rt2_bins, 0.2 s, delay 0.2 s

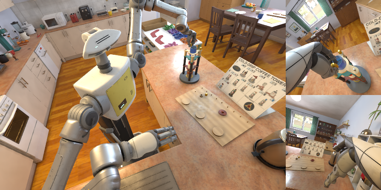R 409 -167 417, 18 61 -77, 74 43 52, 104, tips 9 -10 133, 25 112 135, 7 113 135, -11 113 131. L 333 714 385, 3 6 -100, -43 -90 -6, 10, tips 16 -37 134, 26 -64 135, 7 -64 135, -11 -46 60. Base. Camera 529 -396 927, -40 58 -71, 88 45 -13

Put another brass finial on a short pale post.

0 128 128 128 128 128 128 0 128 128 128 128 128 128 128 128 128 128 128 128 116 142 111 127 127 133 255 128 130 128 128 127 128 128 127 128 128 128 128 128 128 128
